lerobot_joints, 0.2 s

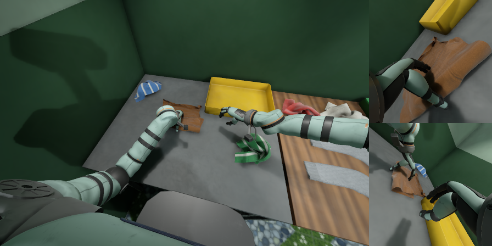R joints 78 53 -96 98 3 -9 87, 527 -58 882, 21 31 -93, 53 76 37, 31, tips 13 18 104, 18 62 105, 4 61 105. L joints 22 13 -16 97 27 -87 50, 521 165 792, 2 0 -100, -100 0 -2, 81, tips 13 10 103, 18 -89 104, 3 -89 105. Torso joints 265. Base. Head 14 49. Camera 121 19 1382, 56 16 -81, 25 -97 -3
{"right_j1.pos": 77.7, "right_j2.pos": 53.2, "right_j3.pos": -96.4, "right_j4.pos": 98.2, "right_j5.pos": 2.9, "right_j6.pos": -9.1, "right_j7.pos": 86.7, "right_grip.pos": 38, "right_thumb_x.pos": 12.5, "right_thumb_y.pos": 17.6, "right_thumb_z.pos": 104.4, "right_index_x.pos": 18.1, "right_index_y.pos": 61.5, "right_index_z.pos": 105.4, "right_middle_x.pos": 3.6, "right_middle_y.pos": 60.8, "right_middle_z.pos": 105.4, "left_j1.pos": 22.3, "left_j2.pos": 12.6, "left_j3.pos": -16.1, "left_j4.pos": 97.3, "left_j5.pos": 27.1, "left_j6.pos": -87.0, "left_j7.pos": 49.7, "left_grip.pos": 100, "left_thumb_x.pos": 12.6, "left_thumb_y.pos": 10.2, "left_thumb_z.pos": 103.2, "left_index_x.pos": 18.1, "left_index_y.pos": -88.6, "left_index_z.pos": 104.2, "left_middle_x.pos": 2.9, "left_middle_y.pos": -89.4, "left_middle_z.pos": 105.4, "t1.pos": 265.1, "forward.pos": 0.0, "left.pos": 0.0, "turn_left.pos": 0.0, "pan.pos": 14.3, "tilt.pos": 48.6}

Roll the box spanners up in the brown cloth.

{"right_j1.pos": 77.7, "right_j2.pos": 53.2, "right_j3.pos": -96.4, "right_j4.pos": 98.2, "right_j5.pos": 2.9, "right_j6.pos": -9.0, "right_j7.pos": 86.7, "right_grip.pos": 39, "right_thumb_x.pos": 12.3, "right_thumb_y.pos": 17.5, "right_thumb_z.pos": 104.4, "right_index_x.pos": 17.7, "right_index_y.pos": 61.8, "right_index_z.pos": 105.5, "right_middle_x.pos": 3.7, "right_middle_y.pos": 61.4, "right_middle_z.pos": 105.4, "left_j1.pos": 22.3, "left_j2.pos": 12.6, "left_j3.pos": -16.2, "left_j4.pos": 97.1, "left_j5.pos": 27.0, "left_j6.pos": -86.6, "left_j7.pos": 49.7, "left_grip.pos": 100, "left_thumb_x.pos": 12.6, "left_thumb_y.pos": 10.7, "left_thumb_z.pos": 103.1, "left_index_x.pos": 18.2, "left_index_y.pos": -88.8, "left_index_z.pos": 104.1, "left_middle_x.pos": 3.0, "left_middle_y.pos": -89.6, "left_middle_z.pos": 105.4, "t1.pos": 265.1, "forward.pos": 0.2, "left.pos": 0.0, "turn_left.pos": 0.0, "pan.pos": 14.2, "tilt.pos": 48.6}
